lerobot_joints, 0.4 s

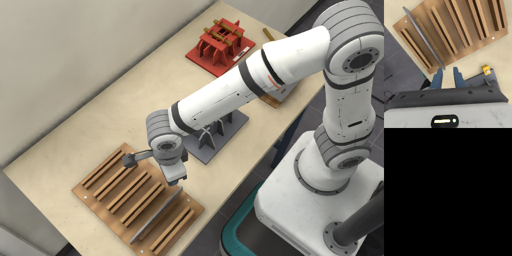R joints -50 14 114 0 52 -15, 352 342 113, 0 0 -100, 90 -43 0, 26. Torso joints 434. Camera 71 586 928, 35 -41 -85, -76 -64 0
{"j1.pos": -49.5, "j2.pos": 14.2, "j3.pos": 113.7, "j4.pos": 0.0, "j5.pos": 52.3, "j6.pos": -15.2, "grip.pos": 24, "t1.pos": 434.5}

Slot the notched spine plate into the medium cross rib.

{"j1.pos": -54.7, "j2.pos": 18.8, "j3.pos": 109.7, "j4.pos": -0.1, "j5.pos": 51.7, "j6.pos": -27.1, "grip.pos": 24, "t1.pos": 434.5}
